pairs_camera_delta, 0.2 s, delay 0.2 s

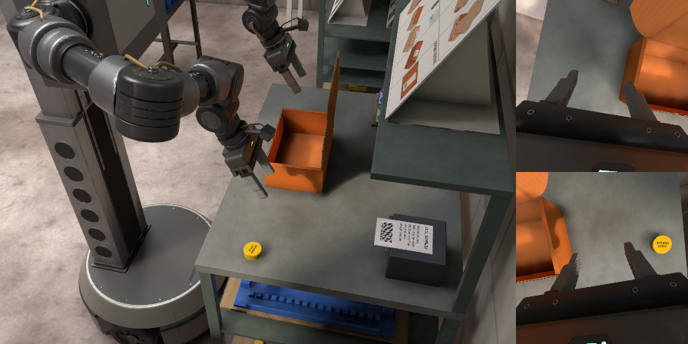R 16 21 1166, 47 71 52, -21 67 -72, 68. L 111 -251 1425, 51 70 49, -22 66 -71, 73. Base. Camera 1725, -4 -74 -67

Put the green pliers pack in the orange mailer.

R: position x=-48 y=+66 z=-54 rotation rx=+0.1 ry=-0.6 rz=+0.7 | L: position x=+72 y=-20 z=+43 rotation rx=+0.1 ry=+0.9 rz=-0.1 grip=+10 | base forward=+0 left=+0 turn_left=+0.0
